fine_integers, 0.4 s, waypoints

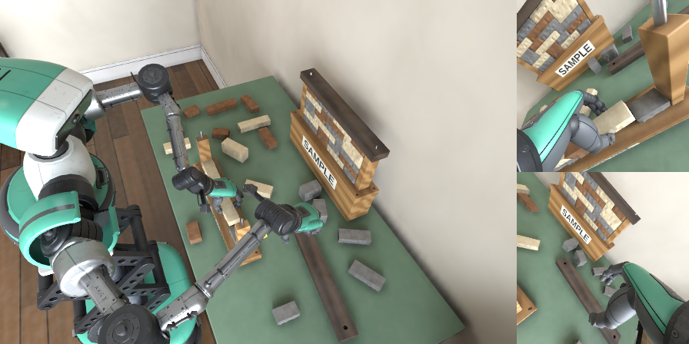R 550 -348 1040, 0 -1 -100, 96 30 0, 65, tips 14 7 124, 24 86 126, 6 86 126, -10 41 66, -21 39 60. L 437 -103 875, 1 0 -100, -100 0 -1, 38, tips 17 -20 124, 24 -72 125, 7 -72 126, -10 -43 56, -22 -42 51. Base. Camera 277 -719 1837, 25 58 -78, 92 -40 0
55004,-34799,103982,18608,25244,-48,6463,1446,667,12434,2354,8609,12557,597,8649,12562,-989,4061,6568,-2102,3892,5959,43698,-10257,87521,-22214,22109,-69,3758,1675,-1963,12434,2360,-7230,12541,709,-7214,12555,-997,-4258,5611,-2169,-4164,5127,0,0,0

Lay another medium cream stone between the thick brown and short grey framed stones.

54969,-34793,104013,18608,25243,-45,6478,1445,623,12432,2352,8610,12554,593,8709,12562,-992,4042,6498,-2151,3901,5905,43676,-10157,85507,-22218,22103,-81,2308,2038,-5774,11029,2135,-5163,11942,592,-5249,11839,-1042,-4210,5651,-2104,-4078,5210,13,15,2
